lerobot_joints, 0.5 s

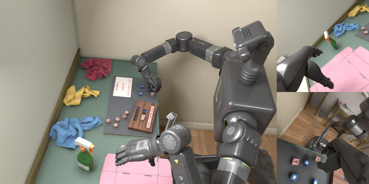R joints 81 45 -90 89 108 -105 -131, 394 -252 56, 0 0 -100, -100 5 0, 16, tips 15 25 124, 15 69 125, 6 43 74, -10 40 66, -21 39 60. L joints 35 68 6 132 73 -103 37, 377 349 276, 0 0 -100, -100 0 0, 96, tips 15 12 123, 21 -106 124, 4 -106 125, -13 -107 122, -28 -104 102. Torso joints 240. Base. Camera 337 762 1014, 10 -71 -70, -97 -22 8
{"right_j1.pos": 81.1, "right_j2.pos": 44.9, "right_j3.pos": -89.9, "right_j4.pos": 89.3, "right_j5.pos": 107.6, "right_j6.pos": -104.7, "right_j7.pos": -130.6, "right_grip.pos": 16, "right_thumb_x.pos": 14.7, "right_thumb_y.pos": 25.2, "right_thumb_z.pos": 124.1, "right_index_x.pos": 15.3, "right_index_y.pos": 68.5, "right_index_z.pos": 125.4, "right_middle_x.pos": 6.4, "right_middle_y.pos": 43.5, "right_middle_z.pos": 74.1, "right_ring_x.pos": -10.0, "right_ring_y.pos": 40.0, "right_ring_z.pos": 65.6, "right_little_x.pos": -21.1, "right_little_y.pos": 39.1, "right_little_z.pos": 59.5, "left_j1.pos": 34.9, "left_j2.pos": 68.1, "left_j3.pos": 6.1, "left_j4.pos": 131.9, "left_j5.pos": 72.6, "left_j6.pos": -103.2, "left_j7.pos": 37.3, "left_grip.pos": 100, "left_thumb_x.pos": 15.0, "left_thumb_y.pos": 12.0, "left_thumb_z.pos": 123.1, "left_index_x.pos": 21.1, "left_index_y.pos": -105.7, "left_index_z.pos": 124.2, "left_middle_x.pos": 4.0, "left_middle_y.pos": -106.2, "left_middle_z.pos": 125.3, "left_ring_x.pos": -12.6, "left_ring_y.pos": -106.9, "left_ring_z.pos": 121.5, "left_little_x.pos": -28.2, "left_little_y.pos": -104.4, "left_little_z.pos": 102.2, "t1.pos": 240.4, "forward.pos": 0.0, "left.pos": 0.0, "turn_left.pos": 0.0}

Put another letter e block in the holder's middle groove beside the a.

{"right_j1.pos": 79.8, "right_j2.pos": 44.1, "right_j3.pos": -90.3, "right_j4.pos": 87.9, "right_j5.pos": 106.7, "right_j6.pos": -104.0, "right_j7.pos": -131.1, "right_grip.pos": 16, "right_thumb_x.pos": 15.4, "right_thumb_y.pos": 24.5, "right_thumb_z.pos": 124.1, "right_index_x.pos": 15.2, "right_index_y.pos": 68.4, "right_index_z.pos": 125.4, "right_middle_x.pos": 6.5, "right_middle_y.pos": 43.2, "right_middle_z.pos": 74.5, "right_ring_x.pos": -10.0, "right_ring_y.pos": 40.1, "right_ring_z.pos": 65.2, "right_little_x.pos": -21.7, "right_little_y.pos": 39.1, "right_little_z.pos": 59.1, "left_j1.pos": 35.0, "left_j2.pos": 68.1, "left_j3.pos": 6.1, "left_j4.pos": 131.9, "left_j5.pos": 72.6, "left_j6.pos": -103.2, "left_j7.pos": 37.3, "left_grip.pos": 100, "left_thumb_x.pos": 15.0, "left_thumb_y.pos": 12.0, "left_thumb_z.pos": 123.1, "left_index_x.pos": 21.1, "left_index_y.pos": -105.7, "left_index_z.pos": 124.2, "left_middle_x.pos": 4.0, "left_middle_y.pos": -106.2, "left_middle_z.pos": 125.3, "left_ring_x.pos": -12.6, "left_ring_y.pos": -106.9, "left_ring_z.pos": 121.5, "left_little_x.pos": -28.2, "left_little_y.pos": -104.4, "left_little_z.pos": 102.2, "t1.pos": 240.4, "forward.pos": -0.1, "left.pos": -0.3, "turn_left.pos": 0.0}
